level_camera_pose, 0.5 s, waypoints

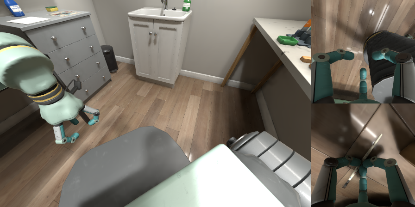R 383 1055 48, 0 100 0, -25 0 -97, 5, tips 0 -15 133, 7 4 133, -7 4 133. L -253 337 190, 0 100 0, 89 0 46, 46, tips 0 31 133, 27 -15 133, -27 -15 132. Base. Head -28 48. Camera 1054, 0 74 67, 100 0 0
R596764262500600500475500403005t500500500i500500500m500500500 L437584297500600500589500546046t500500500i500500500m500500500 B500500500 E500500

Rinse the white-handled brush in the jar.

R596761262500600501474501404000t500505498i496498496m504498496 Li499500500m501500500
